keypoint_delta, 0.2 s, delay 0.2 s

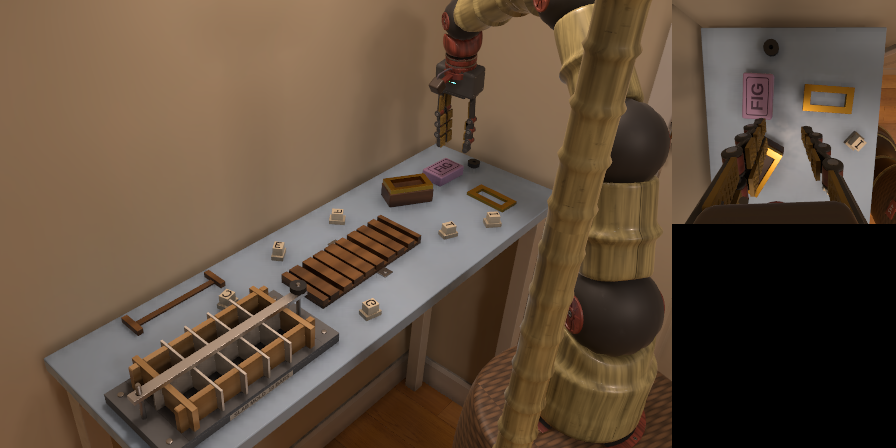R 278 698 1372, 7 99 9, 76 1 -65, 44. Camera 834, 1 56 83, 100 -2 0

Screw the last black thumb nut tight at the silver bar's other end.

R555510579503500502507499508
